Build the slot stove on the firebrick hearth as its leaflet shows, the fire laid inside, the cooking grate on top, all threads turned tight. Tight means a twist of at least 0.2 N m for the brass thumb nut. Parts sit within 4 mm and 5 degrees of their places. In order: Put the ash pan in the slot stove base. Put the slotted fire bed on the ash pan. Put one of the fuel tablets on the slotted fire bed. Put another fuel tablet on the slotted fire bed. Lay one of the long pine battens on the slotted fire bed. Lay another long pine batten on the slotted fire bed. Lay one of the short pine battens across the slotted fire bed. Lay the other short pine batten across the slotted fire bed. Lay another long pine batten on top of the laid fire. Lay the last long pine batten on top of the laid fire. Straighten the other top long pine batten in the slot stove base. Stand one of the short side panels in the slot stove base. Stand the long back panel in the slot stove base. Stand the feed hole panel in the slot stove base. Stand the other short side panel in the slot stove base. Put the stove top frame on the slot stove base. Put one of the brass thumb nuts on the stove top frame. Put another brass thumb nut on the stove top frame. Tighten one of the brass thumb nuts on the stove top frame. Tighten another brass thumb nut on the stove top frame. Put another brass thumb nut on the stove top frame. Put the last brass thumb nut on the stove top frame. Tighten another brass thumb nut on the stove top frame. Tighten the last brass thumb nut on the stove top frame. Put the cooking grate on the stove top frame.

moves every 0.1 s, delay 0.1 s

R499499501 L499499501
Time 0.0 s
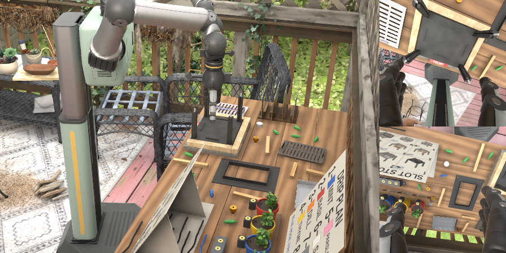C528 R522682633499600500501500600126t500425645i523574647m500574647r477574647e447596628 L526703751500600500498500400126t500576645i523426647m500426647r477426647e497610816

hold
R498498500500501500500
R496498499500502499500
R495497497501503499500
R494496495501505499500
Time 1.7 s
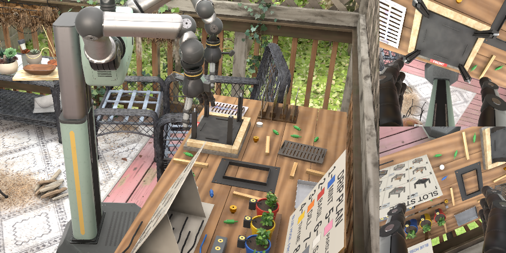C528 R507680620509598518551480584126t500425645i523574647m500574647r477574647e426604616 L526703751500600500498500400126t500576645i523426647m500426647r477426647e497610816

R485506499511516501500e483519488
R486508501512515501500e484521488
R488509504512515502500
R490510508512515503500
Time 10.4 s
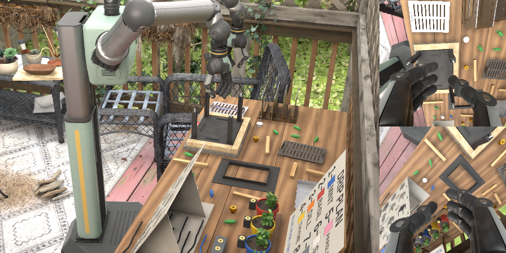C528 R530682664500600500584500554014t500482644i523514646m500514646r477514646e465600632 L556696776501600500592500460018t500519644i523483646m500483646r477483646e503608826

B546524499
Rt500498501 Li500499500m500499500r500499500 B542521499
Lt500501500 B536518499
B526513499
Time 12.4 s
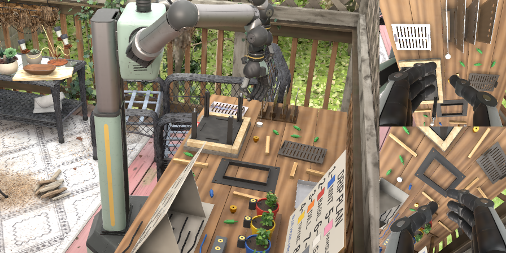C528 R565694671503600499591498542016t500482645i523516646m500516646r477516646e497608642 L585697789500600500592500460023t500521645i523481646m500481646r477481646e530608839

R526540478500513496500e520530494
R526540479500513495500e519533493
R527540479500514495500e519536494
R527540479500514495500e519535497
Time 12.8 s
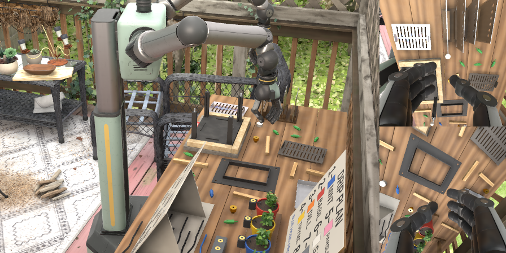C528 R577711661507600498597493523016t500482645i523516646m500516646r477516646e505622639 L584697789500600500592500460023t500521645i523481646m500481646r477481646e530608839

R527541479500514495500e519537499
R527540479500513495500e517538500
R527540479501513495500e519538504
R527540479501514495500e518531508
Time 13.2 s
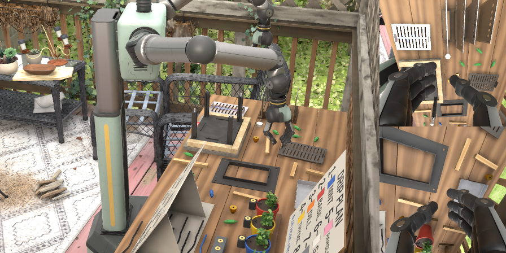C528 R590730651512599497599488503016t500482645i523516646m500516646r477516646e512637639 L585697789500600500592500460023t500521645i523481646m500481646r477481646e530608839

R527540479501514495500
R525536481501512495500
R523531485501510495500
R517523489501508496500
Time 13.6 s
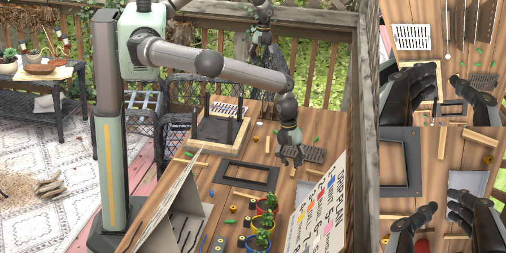C528 R600745643517599496597483485016t500482645i523516646m500516646r477516646e518646643 L585697789500600500592500460023t500521645i523481646m500481646r477481646e530608839

R510515493500505497500
R505506497500503498500
hold
hold
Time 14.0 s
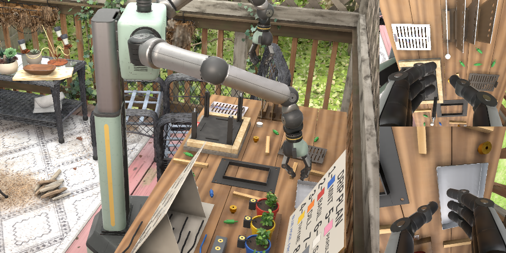C528 R606753639520598495595480476016t500482645i523516646m500516646r477516646e522652647 L585697789500600500591500460023t500521645i523481646m500481646r477481646e530608839

hold
hold
hold
R497508494
R496518486
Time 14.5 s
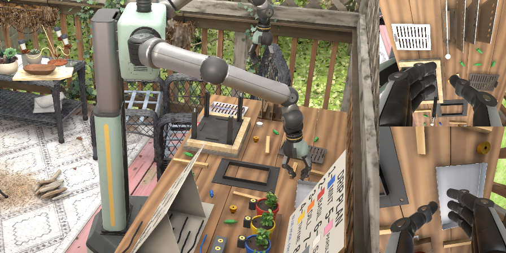C528 R606753639520598495595479476016t500482645i523516646m500516646r477516646e522653647 L585697789500600500592500460023t500521645i523481646m500481646r477481646e530608839

R495523483
R496522485
R497519491
R498517496t500501500i500499500m500499500r500499500
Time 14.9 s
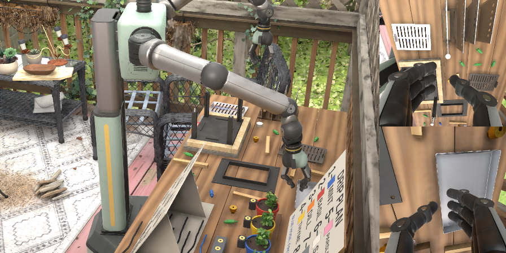C528 R604763632520598495595480476016t500482645i523516646m500516646r477516646e523660648 L585697789500600500591500460023t500521645i523481646m500481646r477481646e530608839

R498513499t500502499
R498510500t500508497i500496499m500496499r500496499
R498504501t500500501i500501500m500501500r500501500
Rt500505498i500497499m500497499r500497499
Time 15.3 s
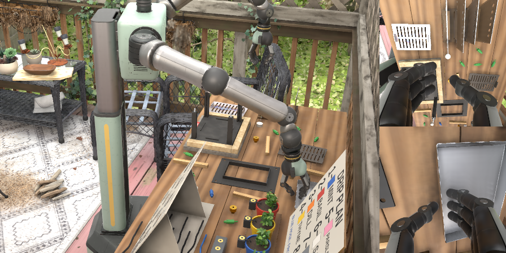C528 R604769631520598495595479476013t500484644i523515646m500515646r477515646e523663649 L585697789500600500592500460023t500521645i523481646m500481646r477481646e530608839

Rt500498502i500500501m500500501r500500501
Rt500503499i500498500m500498500r500498500
Rt500511495i500494498m500494498r500494498
Rt500501501i500498500m500498500r500498500
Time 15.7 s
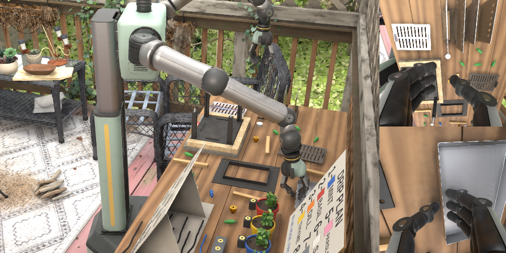C528 R604769631520598495595479476009t500487644i523513646m500513646r477513646e523663649 L584697789500600500591500460023t500521645i523481646m500481646r477481646e530608839

Rt500501502i500497501m500497501r500497501
Rt500494503m500498502r500498502
Ri500496500m500496500r500496500
Ri500495500m500495500r500495500
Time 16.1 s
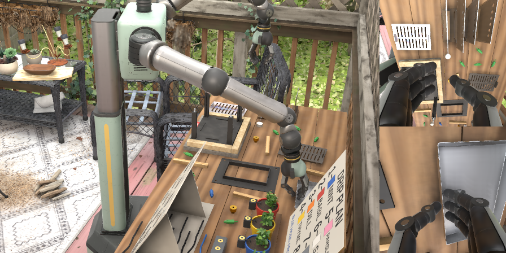C528 R604769631520598495595479476005t500487645i523510647m500509647r477509647e523663649 L585697789500600500592500460023t500521645i523481646m500481646r477481646e530608839

Ri500494500m500497500r500497500
Rt500513494i500495497m500494497r500494497
Rt500524488i500490494m500489494r500489494
Rt500530482i500486492m500485492r500485492
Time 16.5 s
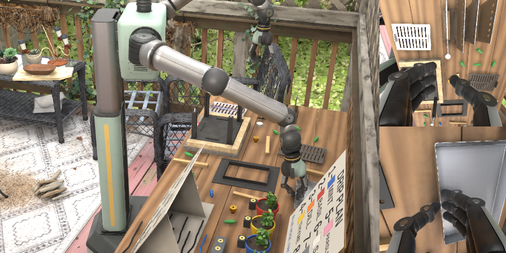C528 R604769631520598495595479476000t500490643i523506646m500505646r477505646e523663649 L585697789500600500591500460023t500521645i523481646m500481646r477481646e530608839

Rt500527484
Rm500485492r500485492
hold
R499495501
R499483501
R499471501
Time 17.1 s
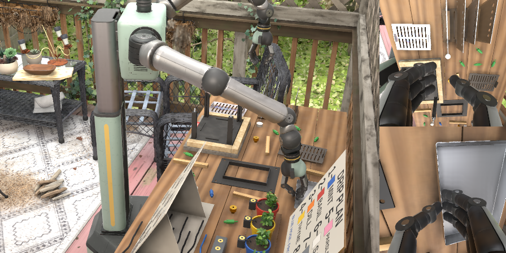C528 R604769631520598495595479476000t500491643i523506645m500505646r477505646e523663649 L585697789500600500591500460023t500521645i523481646m500481646r477481646e530608839

R498469501
R497475501i500484492
R498485502
R499493501t500524486i500483491m500483491r500484492
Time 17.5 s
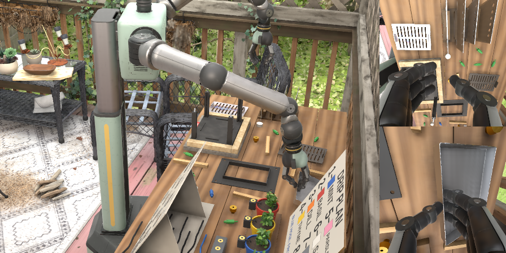C528 R604757631520598495595480476000t500492642i523507646m500507646r477506646e521656646 L584697789500600500591500460023t500521645i523481646m500481646r477481646e530608839

hold
hold
R499481501
R498465502499499499500t500523487r500482491
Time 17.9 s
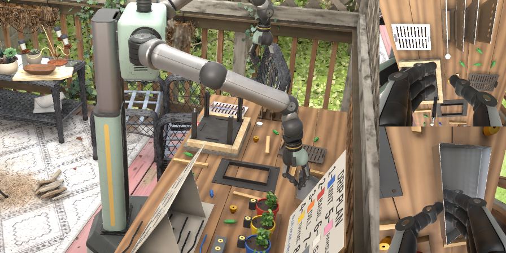C528 R604757631519598495595480476000t500492642i523507646m500507646r477507646e521655645 L585697789500600500591500460023t500521645i523481646m500481646r477481646e530608839

R498458508498494499500
R497462513497488501500
R498469516497483502500
R498481518497481502500
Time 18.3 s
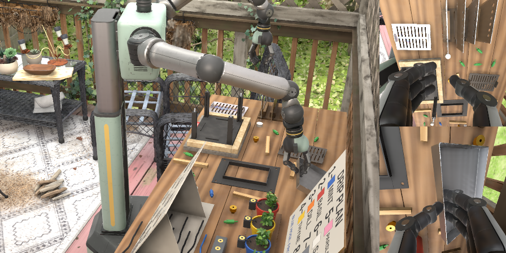C528 R604741634520598494597480489000t500492642i523507646m500507646r477507647e519646644 L584697789500600500591500460023t500521645i523481646m500481646r477481646e530608839

R498489518497481502500
R497492518497481502500
R496493517497481502500
R497494517497482501500
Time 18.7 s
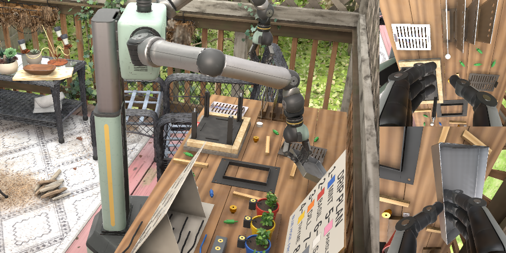C528 R603737641517598496598483514000t500492642i523507646m500507646r477507647e519643644 L585697789500600500592500460023t500521645i523481646m500481646r477481646e530608839

R498494518498482501500
R497495518498481502500
R497495518497481502500
R497495517497481501500t500522488i500482490m500481490r500481489
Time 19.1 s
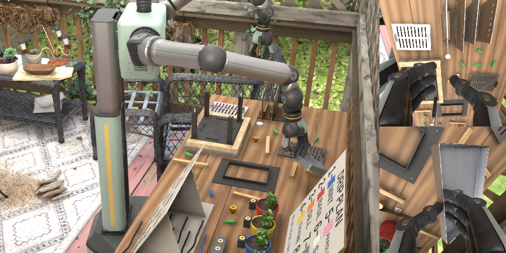C528 R603736648516599497590487542000t500492642i523507646m500507646r477507647e520641646 L584697789500600500591500460023t500521645i523481646m500481646r477481646e530608839

R497494518498481501500
R497495518499482502500e508504508
R497495518498481502500
R497496517498481502500
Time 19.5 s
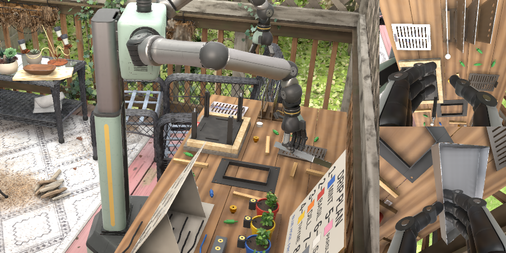C528 R602734656513599497572492569000t500492642i523507646m500507646r477507646e522640648 L584697789500600500592500460023t500521645i523481646m500481646r477481646e530608839

R498494517499482501500
R497494518499481501500
R497494518498481501500
R497495518498481502500
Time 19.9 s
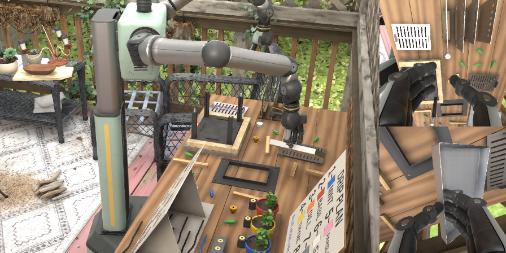C528 R601733662512599498553495585000t500492642i523507646m500507646r477507646e523638650 L585697789500600500591500460023t500521645i523481646m500481646r477481646e530608839

R497495517499482502500
R497495517499481502500
R497495517499481501500
R497495518499481501500t500521489
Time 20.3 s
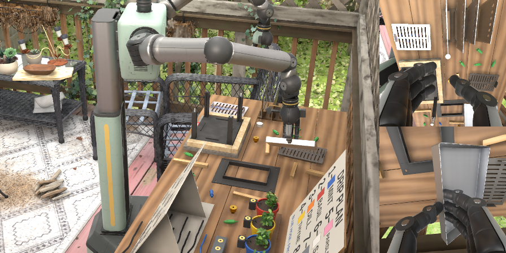C528 R601732669509600499527499596000t500492642i523507646m500507646r477507646e525636654 L585697789500600500592500460023t500521645i523481646m500481646r477481646e530608839

R497495518500481502500
R497495518500481502500
R498495517499482501500
R497495517499482501500
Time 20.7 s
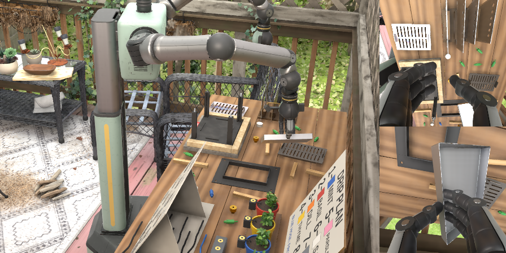C528 R600731678506600500495501600000t500492642i523507646m500507646r477507646e527633658 L585697789500600500591500460023t500521645i523481646m500481646r477481646e530608839

R497495517500481502500
R497495518500480502500
R497495518500481501500
R497495518500481501500
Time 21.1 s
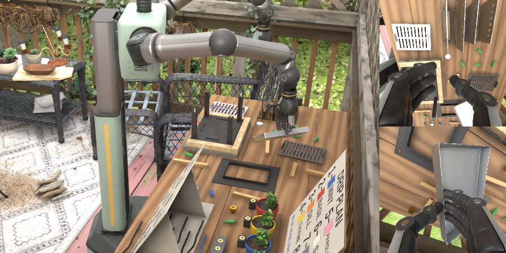C528 R599729684504600500470501595000t500492642i523507646m500507646r477507646e529632661 L585697789500600500591500460023t500521645i523481646m500481646r477481646e530608839

R497494517500481502500
R497494517500481502500
R497495516500482502500
R497496517500482502500
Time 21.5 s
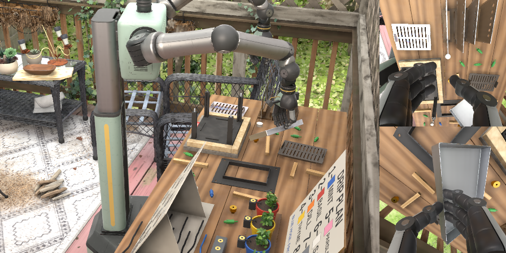C528 R599728692502600501441501581000t500492642i523507646m500507646r477507646e531629667 L585697789500600500591500460023t500521645i523481646m500481646r477481646e530608839

R497496515501484501500e507504511
R497496512501487501500e505506507
R498497508501491501500t500520490m500481489r500480489e505505507
R498497505500494501500
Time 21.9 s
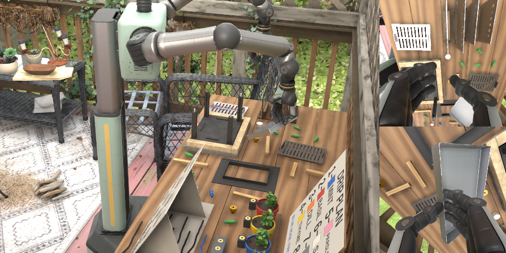C528 R598727697500600501426499567000t500492642i523507646m500507646r477507646e532630669 L585697789500600500592500460023t500521645i523481646m500481646r477481646e530608839

R498497503500497500500
hold
hold
hold
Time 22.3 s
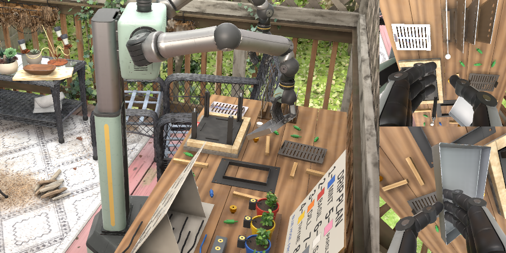C528 R598727699500600501422499563000t500492643i523507646m500507646r477506646e532630670 L585697789500600500591500460023t500521645i523481646m500481646r477481646e530608839

hold
hold
R499498500
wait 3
B498502495
B494508482
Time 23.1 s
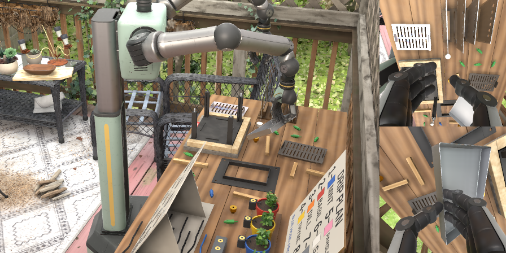C528 R598727698500600501422499563000t500492643i523507646m500507646r477506646e532630670 L585697789500600500591500460023t500521645i523481646m500481646r477481646e530608839

R497498500 B488517464
B483524450
B479529441
B480528441
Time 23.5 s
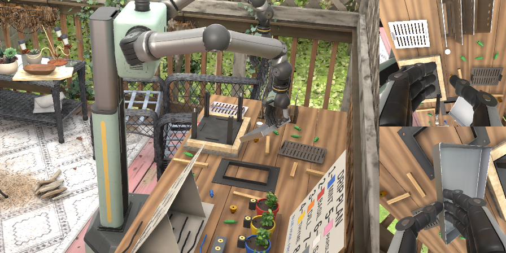C528 R587727689500600501429499570000t500492643i523507646m500507646r477506646e518630668 L583697781500600500587500451023t500521645i523481646m500481646r477481646e532608837

B482525446
B487518460
B493510479
Rt500520491i500481489m500480489r500480488
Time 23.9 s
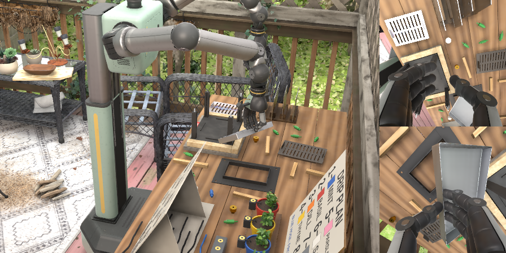C528 R566726679500600501440499580000t500492643i523507646m500507646r477506646e496630668 L575696771500600500579500438023t500521645i523481646m500481646r477481646e536608832

hold
hold
hold
hold
